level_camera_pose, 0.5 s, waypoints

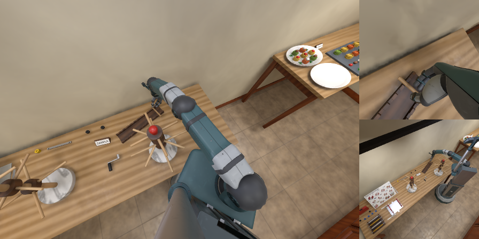R -194 818 505, -44 80 -41, 59 60 53, 16, tips 15 31 124, 24 62 125, 7 63 126. Base. Camera 1737, 0 90 43, 100 0 0
R452704376456580459559560553016t500500500i500500500m500500500 B500500500

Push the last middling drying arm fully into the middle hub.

R451707376455580460559560553016i500501500
